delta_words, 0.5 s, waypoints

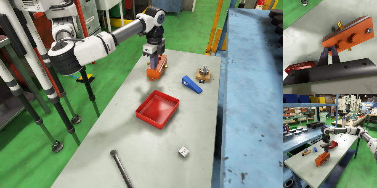R 42 468 685, 0 100 -1, 59 1 81, 12. Base. Camera 536, -3 69 72, 100 4 0

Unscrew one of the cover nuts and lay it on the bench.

R left 1 away 1 tipaway 1 ccw 55 tipleft 1 close 4 B500500500
